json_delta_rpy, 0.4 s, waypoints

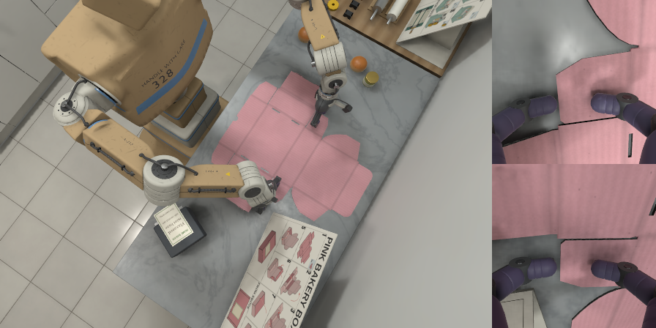R 551 -154 4, 17 16 -97, -4 99 15, 30, tips 0 -24 130, 0 23 131. L 551 173 3, 16 -15 -98, -2 -99 15, 29, tips 0 23 131, 0 -23 131. Base. Camera 533 -279 1068, -10 16 -98, 84 55 0

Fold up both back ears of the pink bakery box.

{"right": {"position": {"x": -0.2, "y": 11.8, "z": 4.4}, "rotation": {"roll": 0.1, "pitch": -0.1, "yaw": 0.0}, "thumb": {"thumb_x": 0.0, "thumb_y": -0.2, "thumb_z": 0.0}, "index": {"index_x": 0.0, "index_y": 0.4, "index_z": 0.2}}, "left": {"position": {"x": 0.3, "y": -11.2, "z": 4.8}, "rotation": {"roll": -0.3, "pitch": -0.4, "yaw": 0.1}, "grip": 0.15, "thumb": {"thumb_x": 0.0, "thumb_y": -0.1, "thumb_z": 0.0}, "index": {"index_x": 0.0, "index_y": 0.7, "index_z": -0.2}}}
